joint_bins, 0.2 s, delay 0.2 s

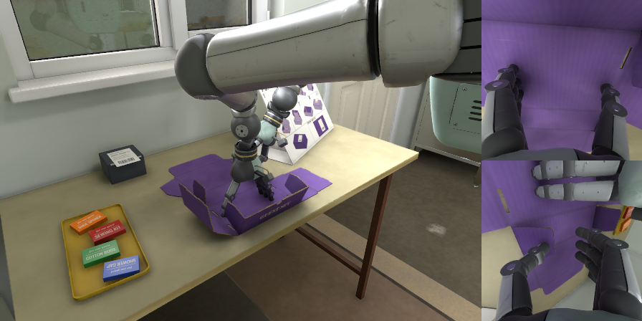R joints 75 33 -103 83 -35 4 57, 610 -46 70, 19 55 -82, 12 81 57, 42, tips 0 -29 145, 23 30 147, 0 30 147, -23 30 147. L joints 78 12 -109 76 -66 -6 53, 529 51 17, 0 0 -100, 20 98 0, 126, tips 0 75 145, 23 -74 147, 0 -74 147, -23 -74 147. Torso joints 769. Base. Camera 35 621 544, 59 -66 -46, -75 -66 -2

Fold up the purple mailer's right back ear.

126 123 127 123 127 125 129 40 128 136 126 128 124 127 128 123 127 128 123 127 128 128 128 128 128 128 128 236 128 128 128 128 128 128 128 128 128 128 128 128 128 128 128 128
